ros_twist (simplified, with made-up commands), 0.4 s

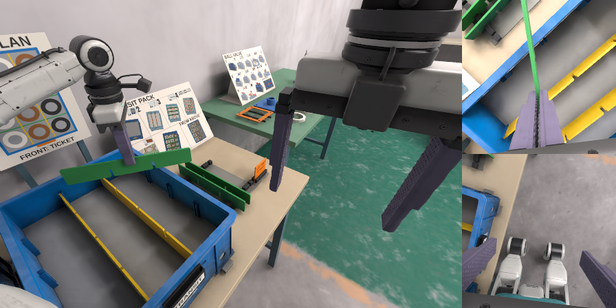R 371 15 1088, 0 0 -100, 0 -100 0, 128. L 414 488 956, 0 0 -100, -70 -72 -1, 4. Base. Camera 148 41 1291, 72 38 -58, 47 -89 0

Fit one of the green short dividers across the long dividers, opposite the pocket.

right_twist: {linear: {x: 0.000, y: 0.000, z: 0.000}, angular: {x: 0.00, y: 0.00, z: 0.00}}
right_gripper: {position: 0.128}
left_twist: {linear: {x: -0.112, y: 0.084, z: -0.014}, angular: {x: 0.00, y: 0.00, z: 0.74}}
left_gripper: {position: 0.000}
cmd_vel: {linear: {x: 0.000, y: 0.000}, angular: {z: 0.000}}
